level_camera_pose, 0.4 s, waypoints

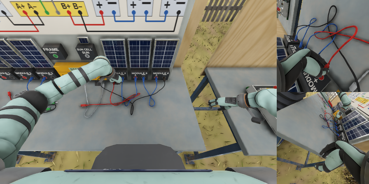R 407 542 276, 6 99 13, -91 0 42, 27, tips 12 19 104, 18 59 105, 3 59 105. L -151 551 458, -39 84 38, -91 -40 -5, 8, tips 12 -29 104, 17 -49 105, 3 -49 105. Base. Head 0 54. Camera 632, 0 82 57, 100 0 0
R602636319506599513409500542027t500500500i500500500m500500500 L462638365461584538409460495008t500500500i500500500m500500500 B500500500 E500500

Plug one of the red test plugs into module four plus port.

L462638366461584538409460495000t502482494i500512496m500506497
